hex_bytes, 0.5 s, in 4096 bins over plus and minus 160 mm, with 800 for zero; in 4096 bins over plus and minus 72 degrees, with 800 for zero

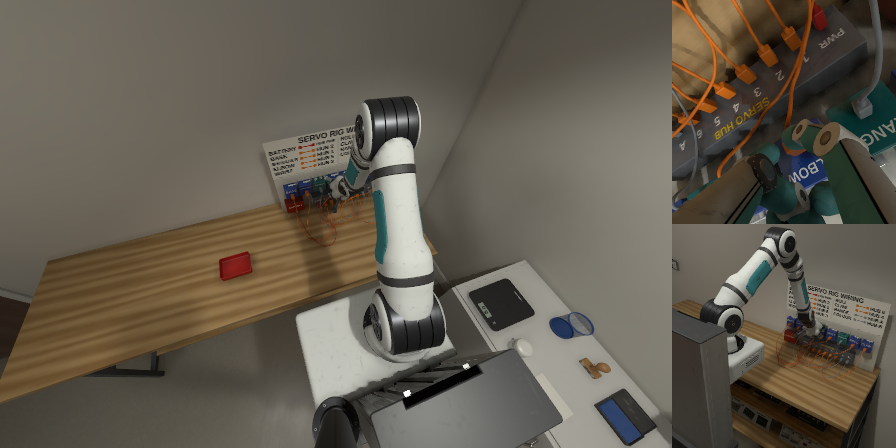R 5 784 729, -21 75 62, -25 -66 71, 35, tips 0 28 100, 11 -4 147, 16 19 107, -16 18 107, -11 -4 146. Camera 950, 0 83 56, 100 0 0

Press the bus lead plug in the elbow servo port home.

7F4805818800800800C73800800800800800800800800800800800800800800800
